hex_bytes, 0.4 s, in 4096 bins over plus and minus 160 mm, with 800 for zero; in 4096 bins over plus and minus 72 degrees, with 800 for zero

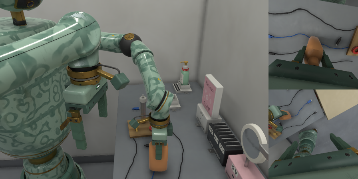R -106 293 387, 0 100 0, -25 0 -97, 110. L 69 531 552, 0 100 1, 7 -1 100, 48. Base. Camera 637, -1 46 89, 100 3 0

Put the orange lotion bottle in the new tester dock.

800800800800800800000754B606248007FA678A82800800800
